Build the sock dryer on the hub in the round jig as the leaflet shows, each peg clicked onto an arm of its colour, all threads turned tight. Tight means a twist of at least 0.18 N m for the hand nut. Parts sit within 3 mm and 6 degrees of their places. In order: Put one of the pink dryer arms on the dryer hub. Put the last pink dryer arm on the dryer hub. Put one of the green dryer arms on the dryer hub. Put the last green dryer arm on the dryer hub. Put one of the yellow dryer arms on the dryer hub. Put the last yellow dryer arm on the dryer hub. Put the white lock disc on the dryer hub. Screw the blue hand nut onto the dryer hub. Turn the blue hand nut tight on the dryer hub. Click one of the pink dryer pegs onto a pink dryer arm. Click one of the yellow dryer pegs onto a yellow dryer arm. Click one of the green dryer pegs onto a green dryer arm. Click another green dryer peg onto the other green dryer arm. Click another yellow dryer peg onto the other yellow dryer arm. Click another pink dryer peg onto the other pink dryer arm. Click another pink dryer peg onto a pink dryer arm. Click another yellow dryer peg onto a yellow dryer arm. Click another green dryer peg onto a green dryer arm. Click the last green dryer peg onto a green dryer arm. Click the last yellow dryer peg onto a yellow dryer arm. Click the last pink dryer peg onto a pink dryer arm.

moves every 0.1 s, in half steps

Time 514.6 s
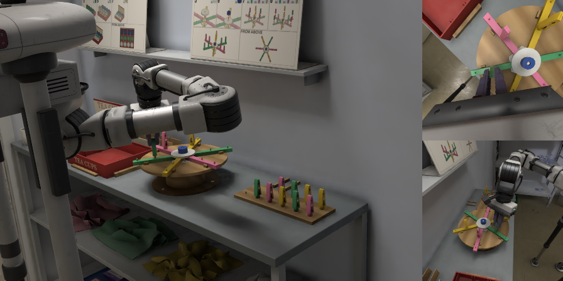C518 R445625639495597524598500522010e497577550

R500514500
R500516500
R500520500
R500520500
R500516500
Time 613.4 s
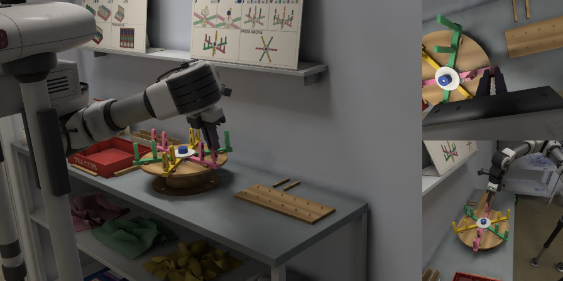C518 R491625617518597516568500426010e485557518

R499506502
R499502504
R499502502
R498502501
R499502498
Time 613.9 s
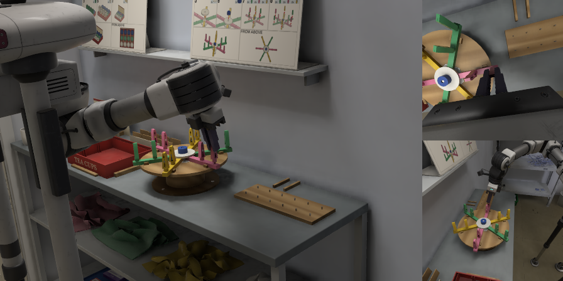C518 R490625618518597516568500426010e485557519

hold
R503502497
hold
R504504499
R504504501
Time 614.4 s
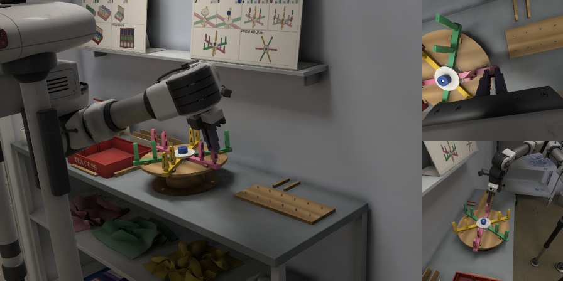C518 R491625617517597517568501426010e485558518

hold
R503502503
R501504502
R500506500
R500510500
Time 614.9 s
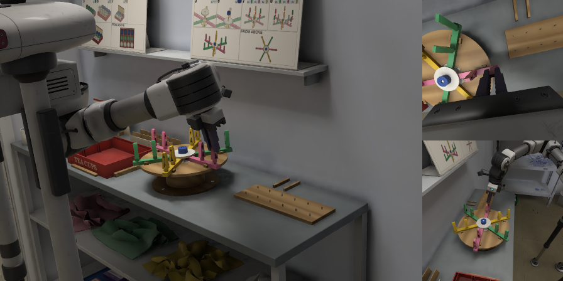C518 R491626617518597516568500426010e485558519

R500512500
R502516501
R502518501
hold
R502512501
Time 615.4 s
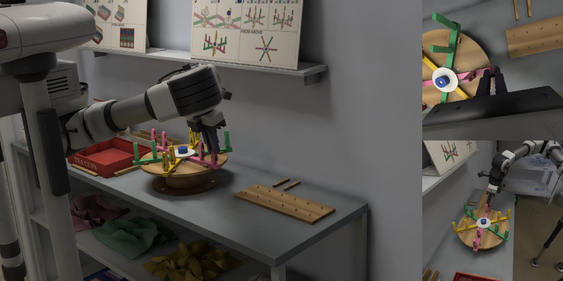C518 R491627617518597517568500426010e485558519

hold
hold
R500500500
R500492500
R500492500500498500500
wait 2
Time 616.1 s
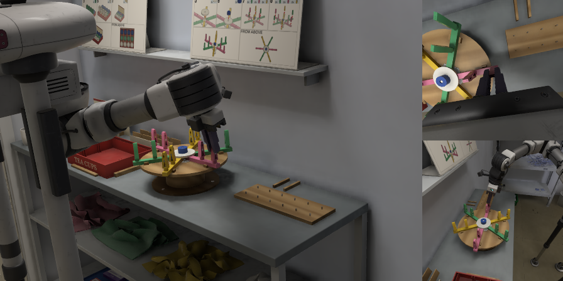C518 R491626617517597517568500427010e485558518

hold
R500498500
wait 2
R502502501
R502506501500500500515
R502506501
R500504500
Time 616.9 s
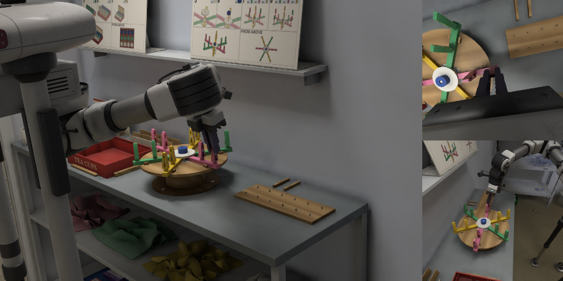C518 R491627618517597517568500427017e485558518

hold
hold
hold
R500488500
R500470500
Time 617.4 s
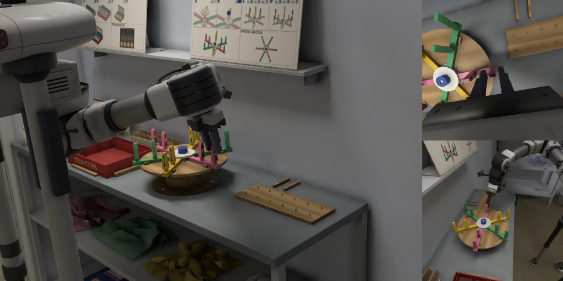C518 R491626618517597517568500427025e485558518

R501438498
R499414496498500501534e493486496
R499396483495500505500e488482490
R497392466493500509500e490494485
R497404437491500510500e486506469
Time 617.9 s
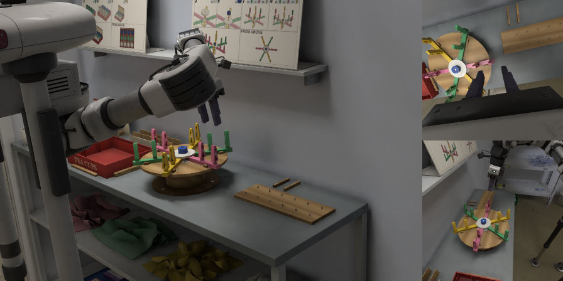C518 R491602613514598514568500427045e482554516

R496426410488500513500e477512448
R498452387486500513500e455500429
R499472377486500513500e442496419
R498490373488500513500e438508416
R498502375488500513500e440522419
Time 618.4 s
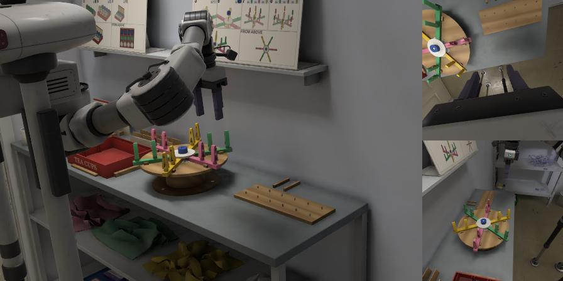C518 R490593584503600504568501427059e471555499

R499516384491500510500e434520424
R501524399e431516433
R500528432495500503500e444500453
R499528465e461486477
R501520490e479480492
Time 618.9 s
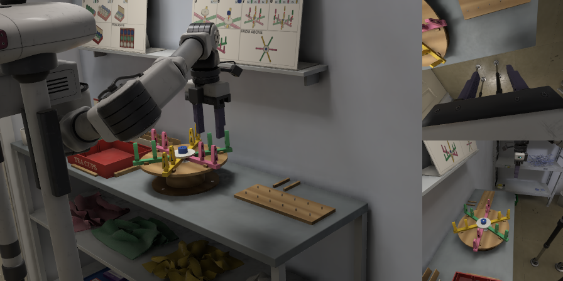C518 R490599566500600500568500427059e457558484

R501508498e492490498
hold
hold
hold
hold
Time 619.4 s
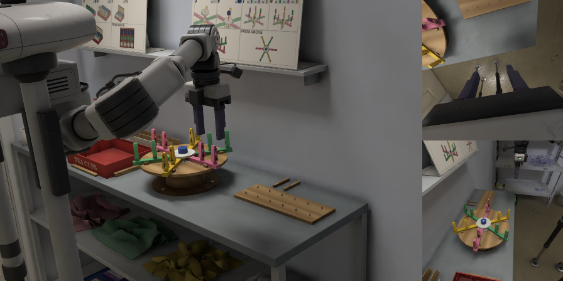C518 R490599566499600500568500427059e456556484

hold
hold
hold
hold
hold
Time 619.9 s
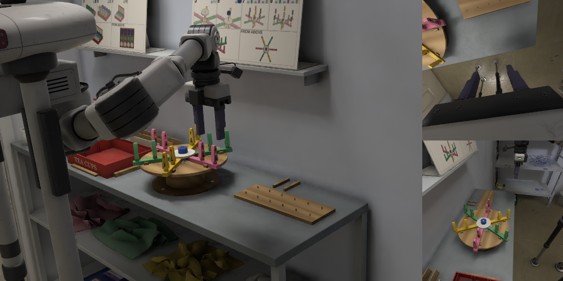C518 R490599566500600500568500427059e456556484

done
